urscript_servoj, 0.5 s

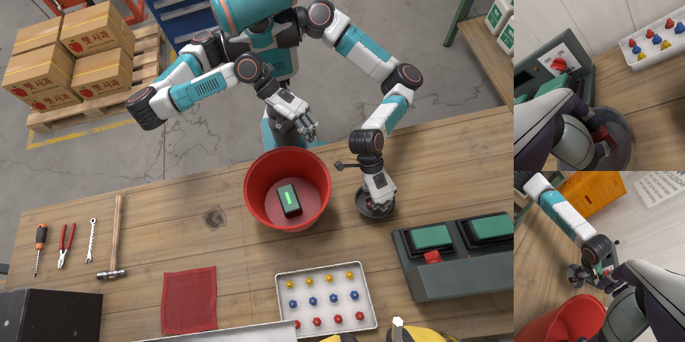R joints 116 31 -79 121 -105 71 -150, 462 49 262, 38 -7 -92, 47 87 13, 76, tips 15 2 122, 21 93 122, 4 93 123, -13 94 120, -28 93 103. L joints 63 43 -47 100 37 -86 61, 641 223 44, 7 -11 -99, -95 -33 -3, 11, tips 15 -35 121, 19 -62 122, 3 -61 123, -13 -56 120, -27 -58 108. Torso joints 316. Camera 925 38 1001, -44 -14 -89, 13 97 -22
servoj([2.0224, 0.5465, -1.3735, 2.1156, -1.8316, 1.2403, -2.6237]) # right
rq_move(46) # right
set_thumb([0.015, 0.002, 0.122]) # right
set_index([0.021, 0.093, 0.122]) # right
set_middle([0.004, 0.093, 0.123]) # right
set_ring([-0.013, 0.094, 0.120]) # right
set_little([-0.028, 0.093, 0.103]) # right
servoj([1.0915, 0.7431, -0.8252, 1.7451, 0.6437, -1.4959, 1.0600]) # left
rq_move(225) # left
set_thumb([0.015, -0.035, 0.121]) # left
set_index([0.019, -0.062, 0.122]) # left
set_middle([0.003, -0.061, 0.123]) # left
set_ring([-0.013, -0.056, 0.120]) # left
set_little([-0.027, -0.058, 0.108]) # left
set_torso([0.316])

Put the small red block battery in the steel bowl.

rq_move(45) # right
set_middle([0.004, 0.094, 0.123]) # right
set_little([-0.028, 0.093, 0.102]) # right
servoj([1.0889, 0.7428, -0.8258, 1.7437, 0.6415, -1.4930, 1.0605]) # left
rq_move(255) # left
set_thumb([0.018, -0.069, 0.102]) # left
set_index([0.020, -0.038, 0.113]) # left
set_middle([0.004, -0.049, 0.118]) # left
